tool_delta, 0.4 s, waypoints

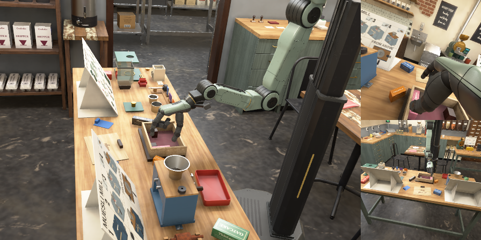R 14 774 1196, -22 91 -35, -95 -28 -13, 51, tips 20 8 149, 19 103 150, 8 52 89, -13 48 80. Base. Camera 883, 5 50 86, 99 -11 0

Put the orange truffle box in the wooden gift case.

R534511497506483533495t500504500i500497500m500500499r500500501
